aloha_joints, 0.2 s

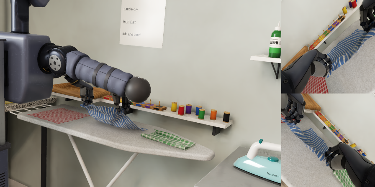R joints 8 78 -22 140 -139 60 -130, 415 -270 999, 9 2 -100, 98 20 9, 0, tips 16 56 118, 28 58 125, 4 58 125, -12 52 122, -28 55 109. L joints 64 14 -82 120 26 -100 80, 433 -58 1000, 8 -2 -100, -97 22 -8, 0, tips 19 -47 122, 24 -59 126, 4 -49 122, -13 -51 122, -28 -52 109. Torso joints 761. Base. Camera -926 -1122 1403, 86 47 -19, 49 -87 7
[1.110, 0.237, -1.425, 2.096, 0.447, -1.738, 1.393, 0.00, 0.019, -0.047, 0.122, 0.024, -0.059, 0.126, 0.004, -0.049, 0.122, -0.013, -0.051, 0.122, -0.028, -0.052, 0.109, 0.135, 1.359, -0.380, 2.449, -2.426, 1.055, -2.272, 0.00, 0.016, 0.056, 0.118, 0.028, 0.058, 0.125, 0.004, 0.058, 0.125, -0.012, 0.052, 0.122, -0.028, 0.055, 0.109, 0.761, 0.000, 0.000, 0.000]

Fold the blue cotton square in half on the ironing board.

[1.134, 0.233, -1.379, 2.059, 0.504, -1.729, 1.355, 0.00, 0.021, -0.078, 0.102, 0.019, -0.035, 0.115, 0.005, -0.046, 0.120, -0.013, -0.052, 0.122, -0.028, -0.052, 0.109, 0.241, 1.308, -0.390, 2.417, -2.331, 1.143, -2.346, 0.00, 0.020, 0.077, 0.103, 0.019, 0.036, 0.115, 0.004, 0.047, 0.120, -0.012, 0.052, 0.122, -0.028, 0.055, 0.109, 0.761, 0.000, 0.000, 0.000]
